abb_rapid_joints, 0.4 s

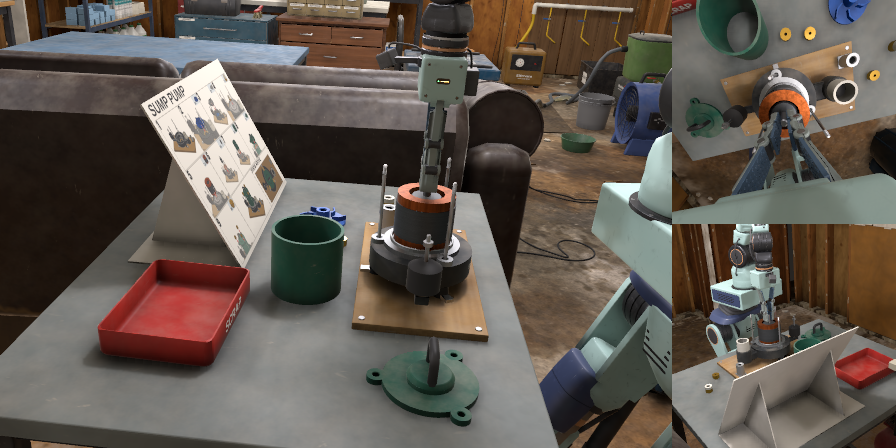R joints -9 12 -42 129 12 43 -30, 334 -175 169, 0 0 -100, -19 -98 0, 11. Torso joints 372. Base. Camera 572 711 481, -10 -91 -40, -99 9 5
MoveAbsJ [-8.9,11.7,-42.0,129.0,11.6,42.7,-30.3], vmax, fine, tool0;
g_MoveTo 11.4;
Set_torso [372.5];
Set_base [0.0,0.0,0.0];

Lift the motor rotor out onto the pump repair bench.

MoveAbsJ [-10.2,9.1,-42.9,128.2,8.8,45.2,-27.8], vmax, fine, tool0;
g_MoveTo 6.5;
Set_base [-0.1,0.0,0.0];
